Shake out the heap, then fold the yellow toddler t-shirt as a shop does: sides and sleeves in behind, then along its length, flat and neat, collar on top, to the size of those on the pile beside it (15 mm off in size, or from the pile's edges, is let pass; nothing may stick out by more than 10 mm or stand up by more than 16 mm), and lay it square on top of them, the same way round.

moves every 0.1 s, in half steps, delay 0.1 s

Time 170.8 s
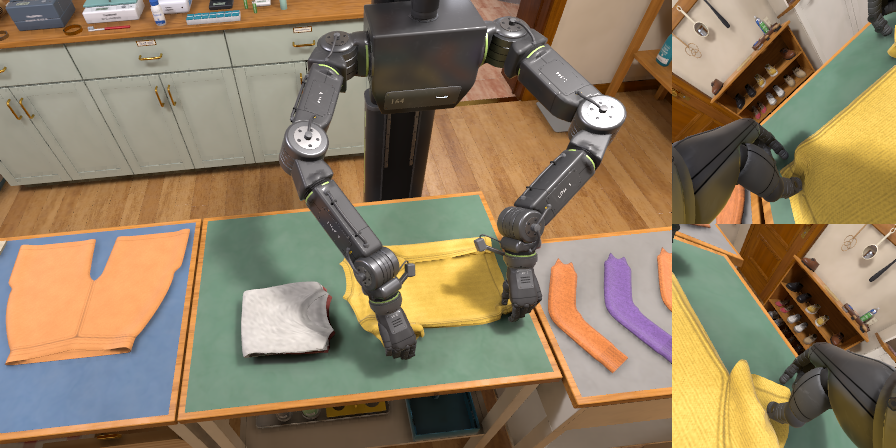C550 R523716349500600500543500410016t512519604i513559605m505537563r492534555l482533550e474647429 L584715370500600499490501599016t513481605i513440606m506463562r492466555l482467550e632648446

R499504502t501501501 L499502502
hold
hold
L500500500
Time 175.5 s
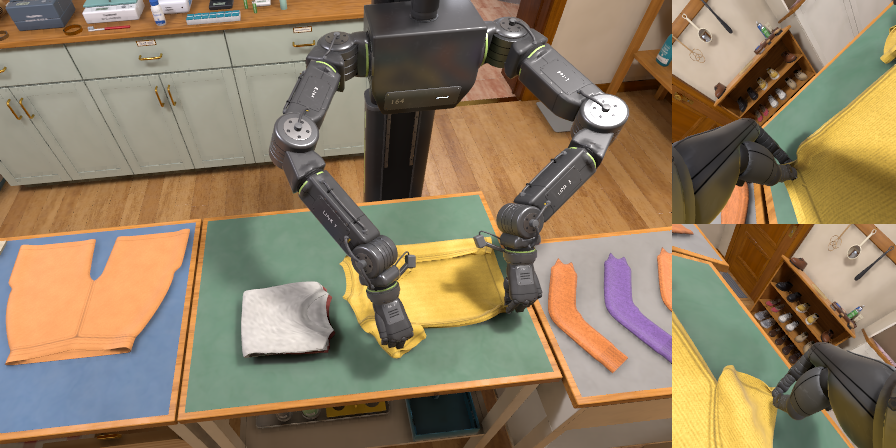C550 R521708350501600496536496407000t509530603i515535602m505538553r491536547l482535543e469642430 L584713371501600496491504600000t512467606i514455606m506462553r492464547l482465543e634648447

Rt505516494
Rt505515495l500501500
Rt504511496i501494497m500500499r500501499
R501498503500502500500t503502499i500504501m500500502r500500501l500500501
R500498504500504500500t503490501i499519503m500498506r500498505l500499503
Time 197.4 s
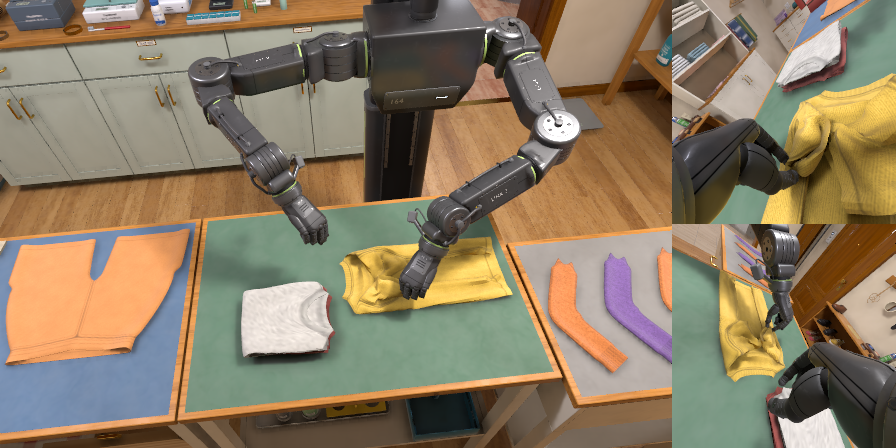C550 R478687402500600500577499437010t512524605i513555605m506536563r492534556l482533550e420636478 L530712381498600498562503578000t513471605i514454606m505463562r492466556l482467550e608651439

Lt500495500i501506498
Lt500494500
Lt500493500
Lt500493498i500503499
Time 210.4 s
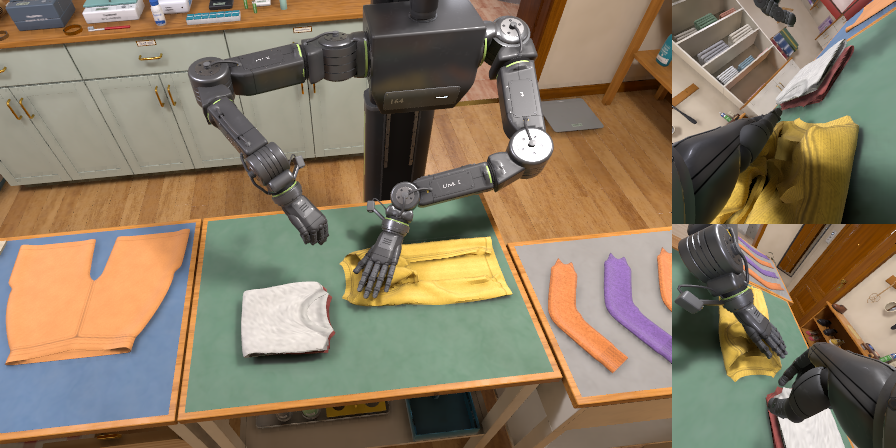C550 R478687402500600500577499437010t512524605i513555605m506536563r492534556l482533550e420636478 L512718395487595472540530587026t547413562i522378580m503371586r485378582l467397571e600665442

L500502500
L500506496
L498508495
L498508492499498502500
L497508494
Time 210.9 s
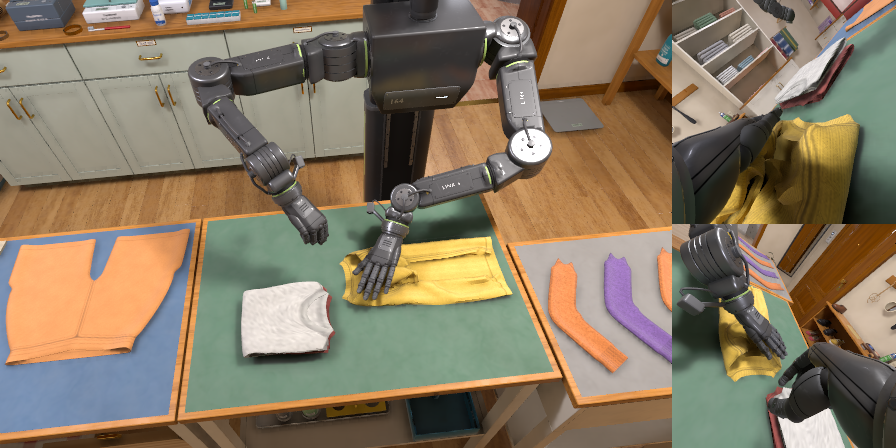C550 R478687402500600500577499437010t512524605i513555605m506536563r492534556l482533550e420636478 L512719394487595472540530587026t547413562i522378580m503371586r485378582l467397571e599665442

L497508494
L499508493498500499500
L499508493
L499508493
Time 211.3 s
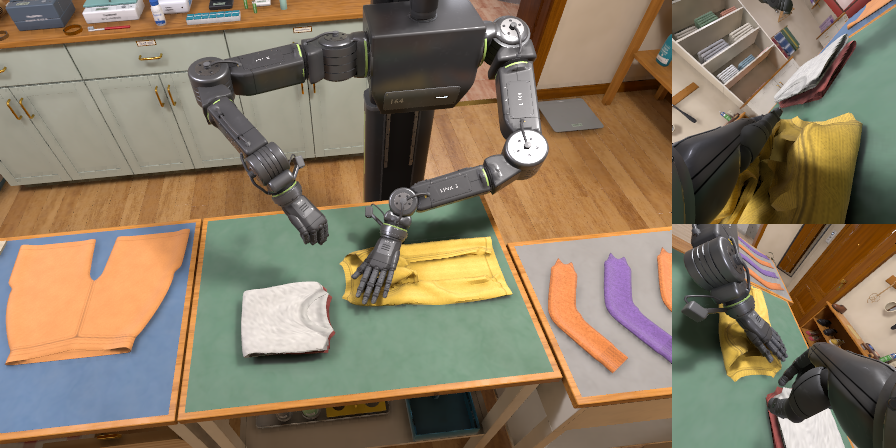C550 R478687402500600500577499437010t512524605i513555605m506536563r492534556l482533550e420636478 L511721393487595472539531587026t547413562i522378580m503371586r485378582l467397571e598667443

L498508492
L497508494
L498506495
hold
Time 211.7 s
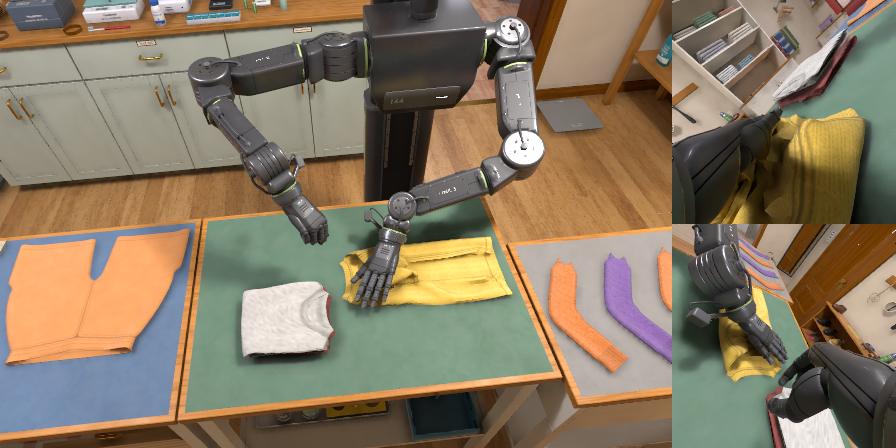C550 R478687402500600500577500437010t512524605i513555605m506536563r492534556l482533550e420636478 L510722391487595472539531587026t547413562i522378580m503371586r485378582l467397571e596667443

hold
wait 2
L502500501
L500504500
L500508500
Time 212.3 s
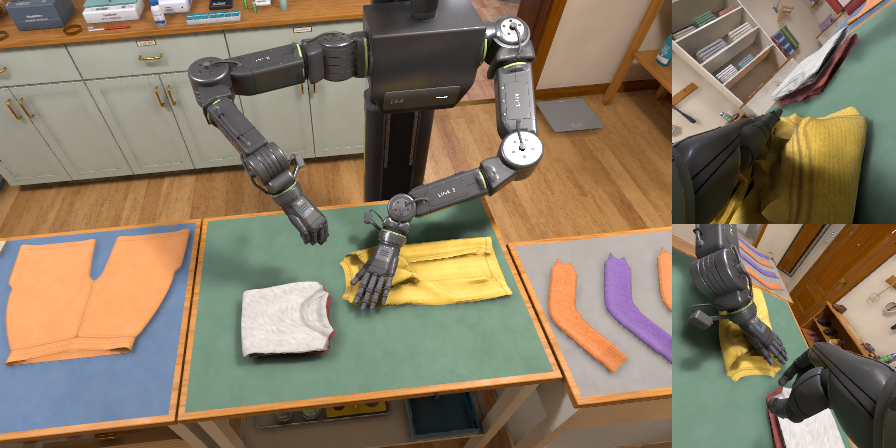C550 R478687402500600500577499437010t512524605i513555605m506536563r492534556l482533550e420636478 L510723390487595472539531587026t547413562i522378580m503371586r485378582l467397571e596668443

L500510500
L502510501
L500510500
L500510500
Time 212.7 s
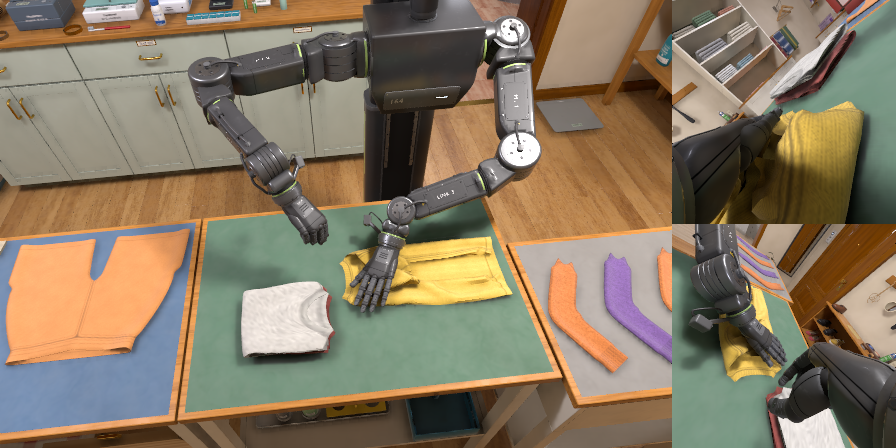C550 R478687402500600500577499437010t512524605i513555605m506536563r492534556l482533550e420636478 L510725390487595472539531587026t547413562i522378580m503371586r485378582l467397571e595669444

L500510500e495518509
L502510501e496524511
L502512501e497526514
L502510501e496520511
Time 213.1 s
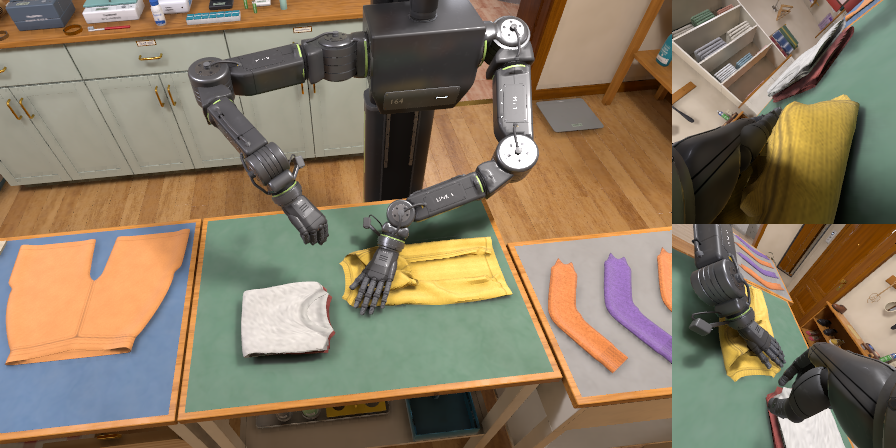C550 R478687402500600500577499437010t512524605i513555605m506536563r492534556l482533550e420636478 L510727390487595472539531587026t547413562i522378580m503371586r485378582l467397571e594671445

hold
hold
hold
hold
L502502501m501500500
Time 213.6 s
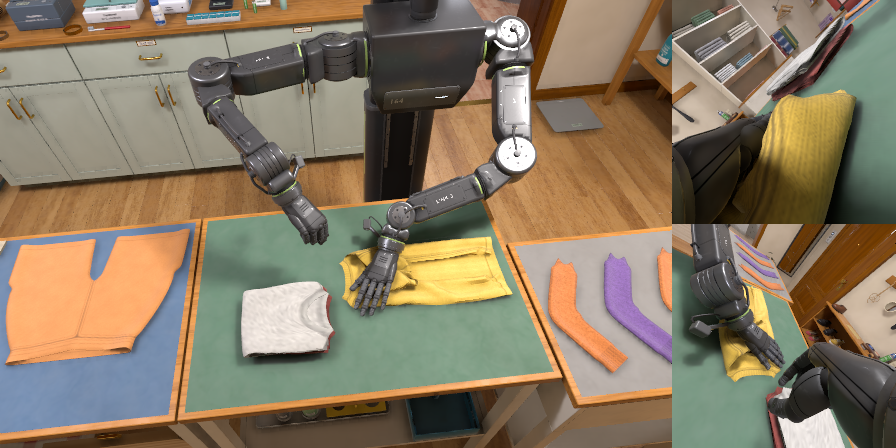C550 R478687402500600500577499437010t512524605i513555605m506536563r492534556l482533550e420636478 L510728390487595471539531586026t547413562i522378580m503370585r485378582l467397571e594674446

L502504501e496514507
L502506501502500501500i500501500e496518511
L502506501m500501501e496518511
L502506501i500503502e496512507
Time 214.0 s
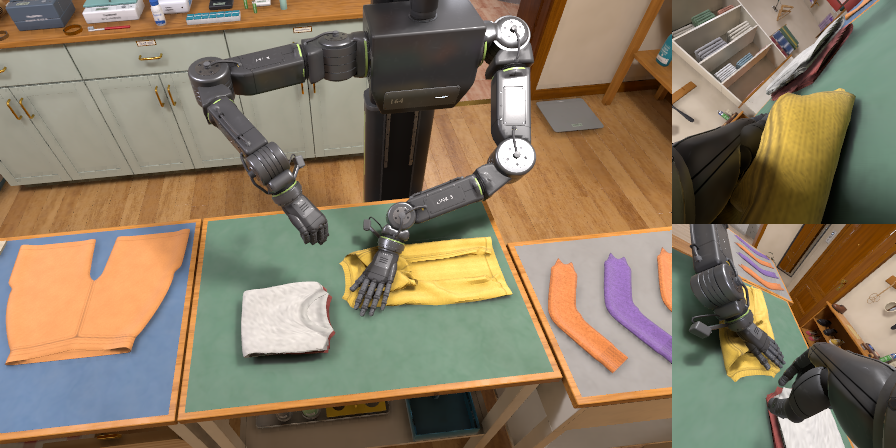C550 R478687402500600500577499437010t512524605i513555605m506536563r492534556l482533550e420636478 L510729389487595472539531587027t547413562i522378579m504369584r485378581l467397571e594675447

L502508501i500504503m500502502
L502506501i500504504m500503503
Lm501504504r500502502
Li500503504m501503504
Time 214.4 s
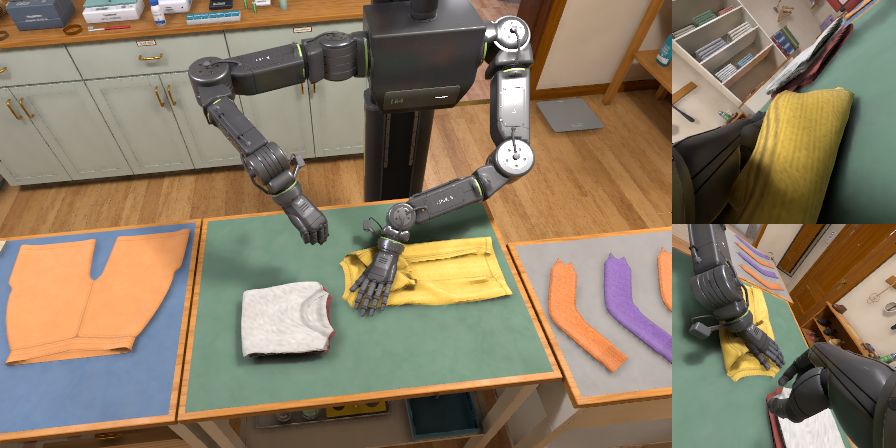C550 R478687402500600500577499437010t512524605i513555605m506536563r492534556l482533550e420636477 L509729389486595471539532586026t547413562i522378578m504370583r485377581l467397571e594677448

Li500503505
Li500504506r500502503
L502502501i500505506m500504505
R502500501 L502486501i500506506m500505505
L503466502505500496500i500506506r500502502
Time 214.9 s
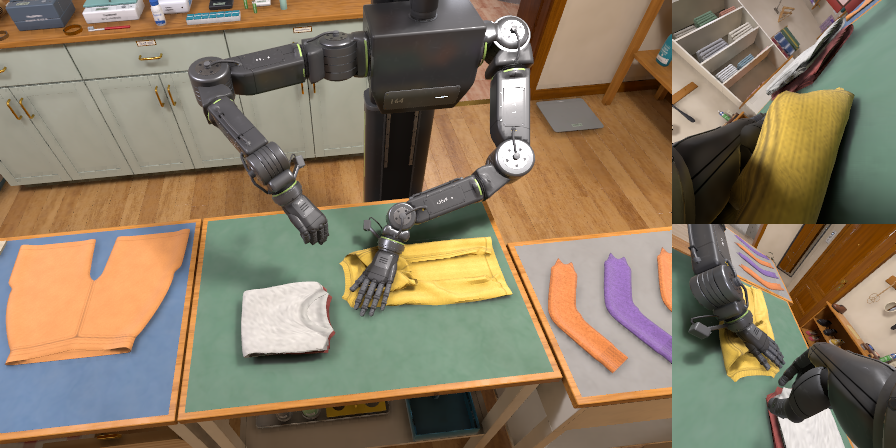C550 R478687402500600499577499437010t512524605i513555605m506536563r492534556l482533550e420636477 L509729389486595471539532586026t547413562i522378580m504370584r485378581l467397571e594677448

L504450505
L506440506i500501501m501500500r500499499
L512440511i500498498m500498498e520468484
L519440515i500497497m500497498r500499499
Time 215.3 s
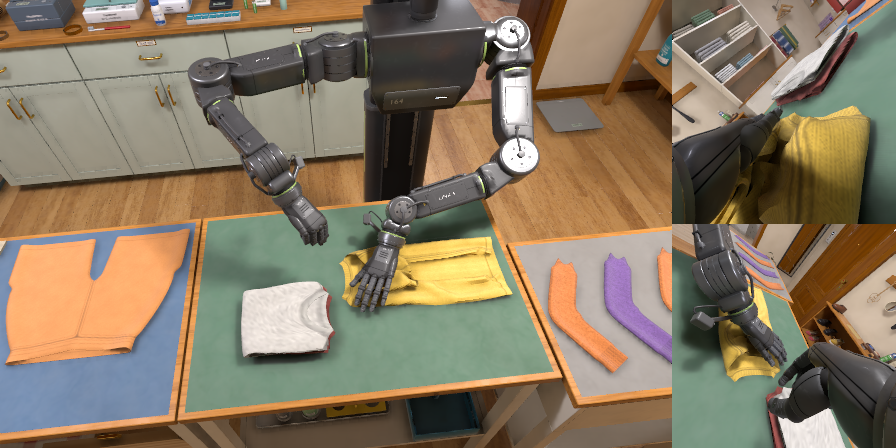C550 R478687401500600500577500437010t512524605i513555605m506536563r492534556l482533550e420636477 L510722390488595472539530587021t547413562i522384585m504374588r485379583l467397571e596674446

L530446521
L535450524i500498498m500499499
L528466520
Li500499499
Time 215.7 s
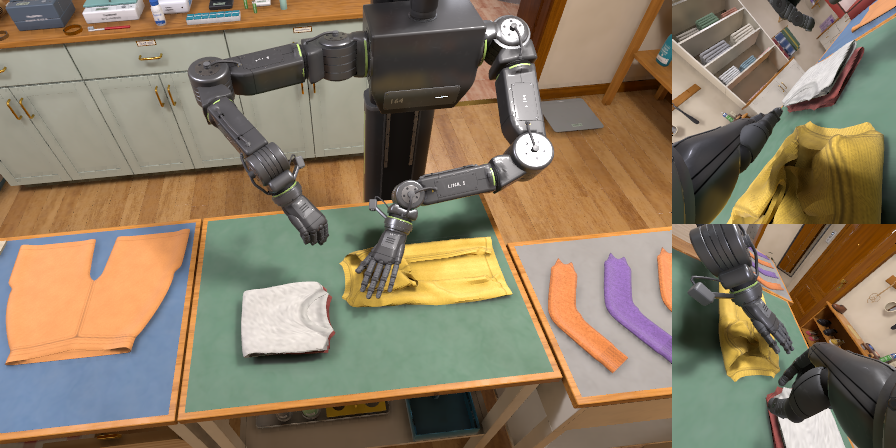C550 R478687402500600500577499437010t512524605i513555605m506536563r492534556l482533550e420636477 L514713393488595472539530587024t547413562i522381582m504371586r485378582l467397571e602670444

Lm500501500
hold
Lm500501500
L502498501502502501500m500496495
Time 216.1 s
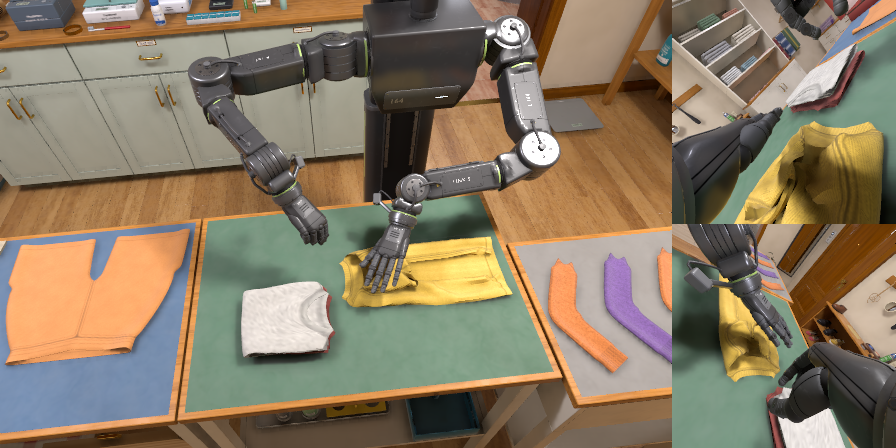C550 R478687402500600500577499437010t512524605i513555605m506536563r492534556l482533550e420636477 L516711394488595473539530587023t547413562i522380581m504375590r485378582l467397571e604669444

R506504506497490496500 L507498499502512501500
R509510509497480494500 L514498496501526498500
R511516513495470488500 L517498494501536498500
R513516514495468488500 L517498494500540500500
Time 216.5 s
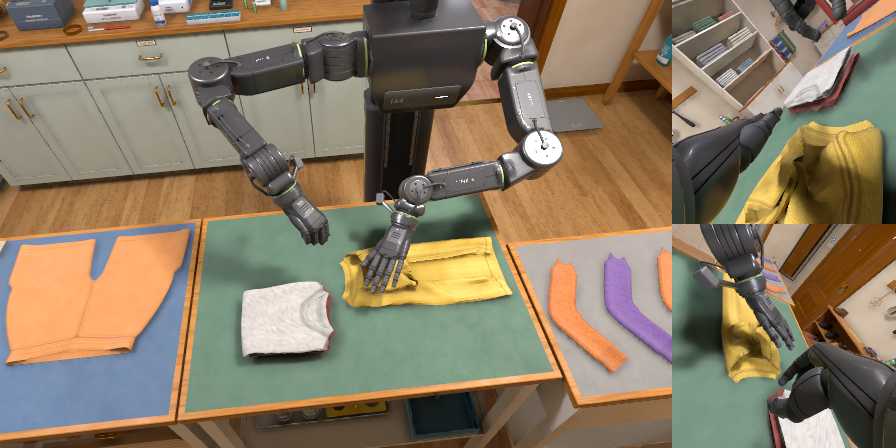C550 R479688402502600499580498441010t512524605i513555605m506536563r492534556l482533550e420636478 L516711394487596474545529584023t547413562i522380581m504374589r485378582l467397571e607668444

R515516515494466485500 L519498495502540501500m500501500
R513518514494468485500 L519498495502540501500m500498497e529456489
R515518515494468485500 L519498495502540501500
R513518514495468488500 L520498493501540498500
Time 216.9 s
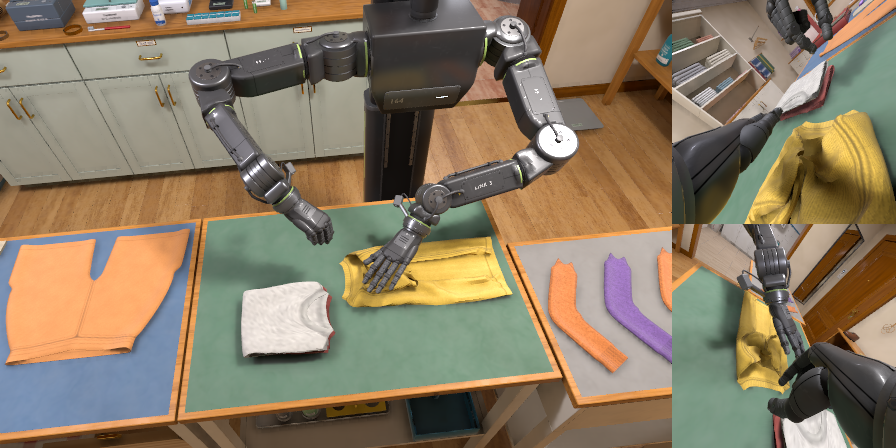C550 R481691404511599497590489458010t512524605i513555605m506536563r492534556l482533550e420637477 L519711393481596479564528571023t547413562i522380581m504375591r485378582l467397571e613662443

R515518515495466488500 L517498494503540499500
R514516512493468487500 L517498494503540499500
R512514511495470488500 L515498497502536501500
R510512510497474489500 L518496492500528500500e469410482
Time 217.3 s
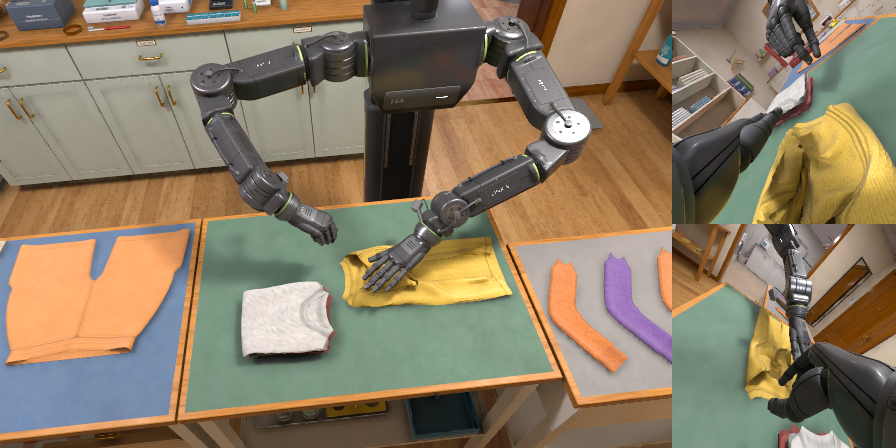C550 R483695406519598497595481477010t512524605i513555605m506536563r492534556l482533550e421639475 L521711392478596485580527553023t547413562i522380581m504374590r485378582l467397571e615651440

R508512511498478492500 L517496489500522500500e482454492
R507508508497486494500 L511494492500516500500e492486498
R506504506497492496500
hold
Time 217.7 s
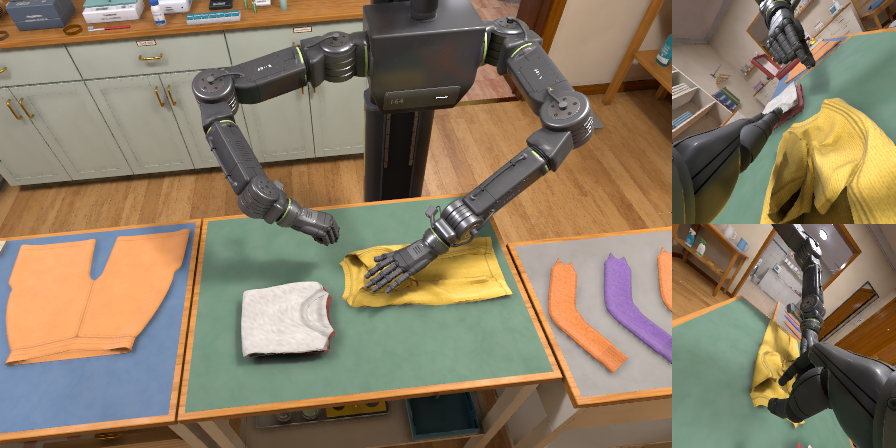C550 R485697408525597498596475491010t512524605i513555605m506536563r492534556l482533550e422641473 L524711390476596489588527540023t547413562i522380581m504374590r485378582l467397571e611640438

hold
hold
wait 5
Rt501500500i500501500
Rt517507499i500509501m499500507r500500502
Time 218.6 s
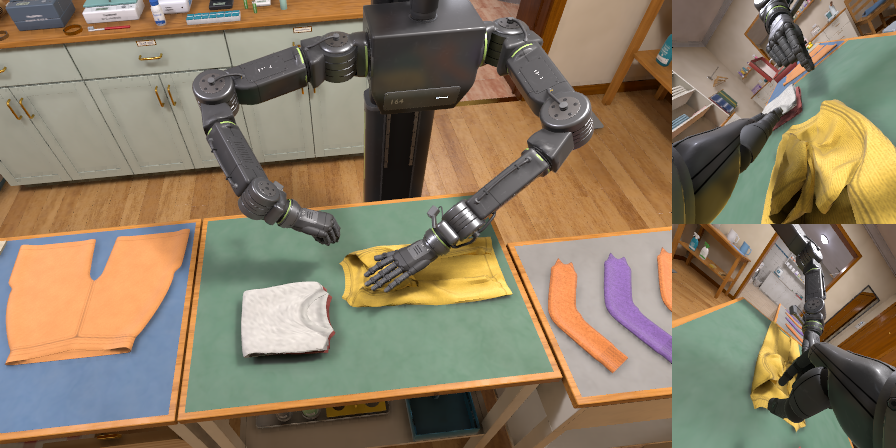C550 R485697408526597498596474492010t512524605i513555605m506536563r492534556l482533550e422641473 L524711390475596490588527539023t547413562i522380581m504374590r485378582l467397571e611640438

Rt536523491i502537496m498515532r499502520l500499508
Rt540538477i505554484m496556541r496530543l496510529
Rt524547466i506548478m498582519r494574532l487543536
Rt503542466i508528481m500575489r495579507l483566514
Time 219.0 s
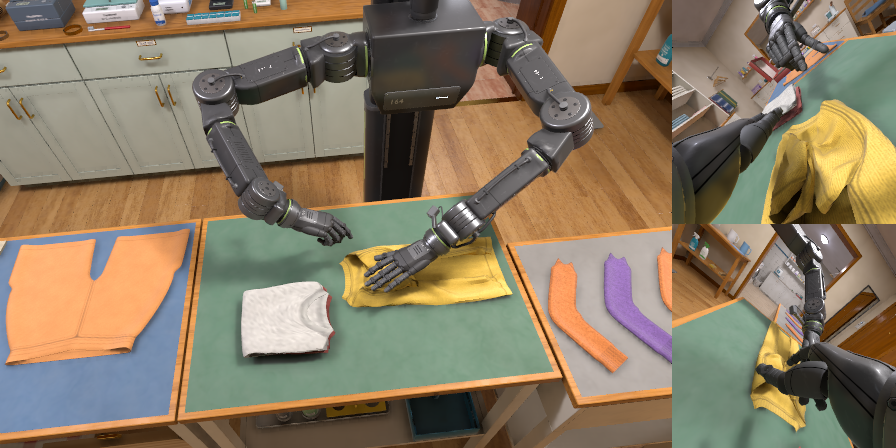C550 R485697408526597498596474492022t554551591i516601598m502570605r490548592l482536571e422641473 L524711390475596490588527539023t547413562i522380581m504374590r485378582l467397571e611640438

Rt490528477i506512489r497555483l488558492
Rt490512491i503505495l494529485
Rt493504499m501504496r500508492l501507494
R503504502i500501499l501503497
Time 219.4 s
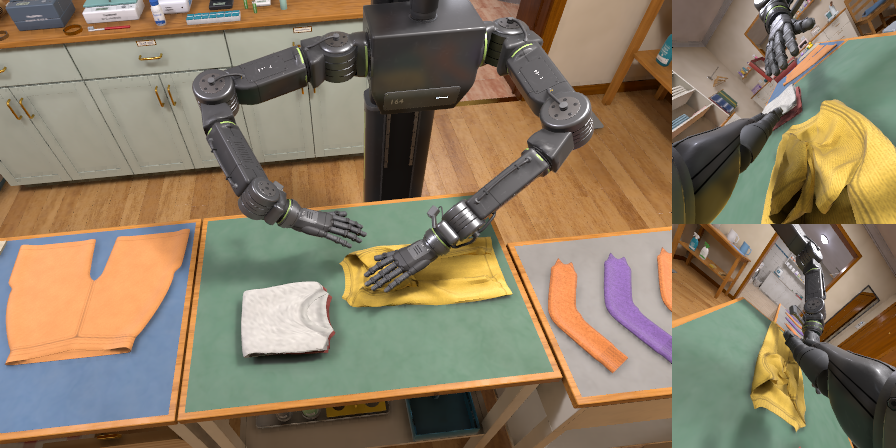C550 R485697408526597498596474492025t550586562i522620582m503628587r485619584l465601574e422641473 L524711390475596490588527539023t547413562i522380581m504374590r485378582l467397571e611640438

R507522504500498496500t498501500
R509540505499494493500m500501498
R510552506499492490500l500501498e512518479
R511554504500492488500m500500499e514518476
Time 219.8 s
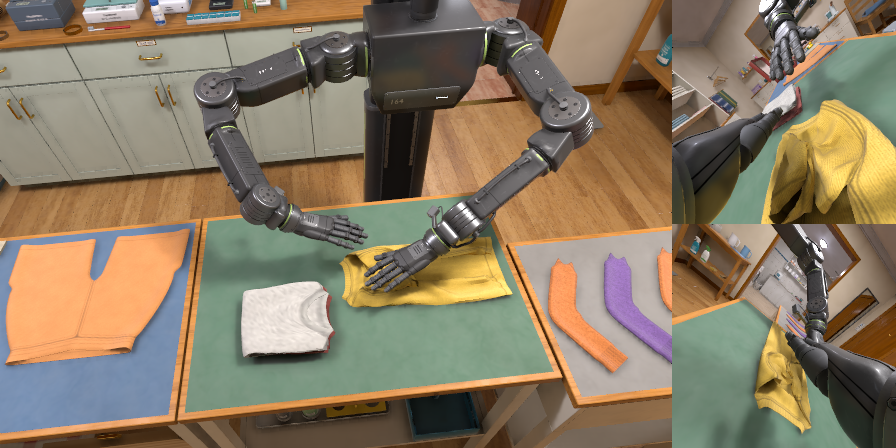C550 R486702408529596498596471494025t547587563i522620582m504629585r485621582l466603572e422642472 L524711390475596490588527539023t547413562i522380581m504374590r485378582l467397571e611640438

R511554504500494488500m500499501
R510556506500494488500l500501499
R510554506499494490500
R510550506499494490500l500501498
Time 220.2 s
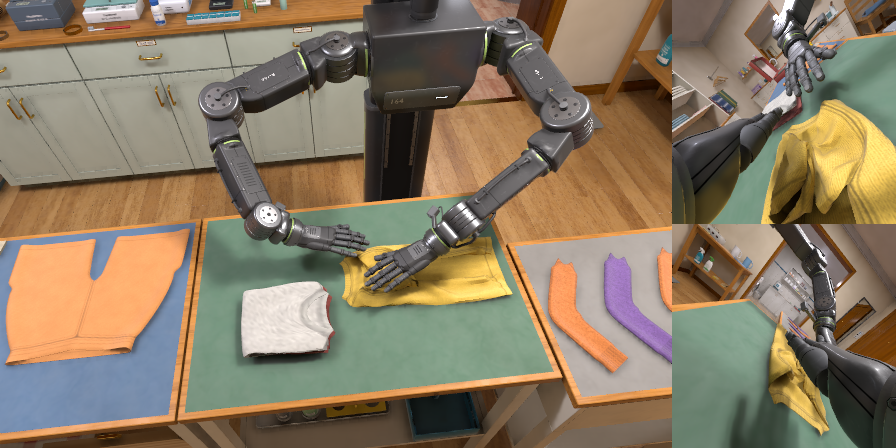C550 R488712409536593500593464498025t547587563i522620582m504629585r485621582l467603572e425646468 L524711390475596490588527539023t547413562i522380581m504374590r485378582l467397571e611640438

R507532504l500501498
R505514503
Rl500501498
hold
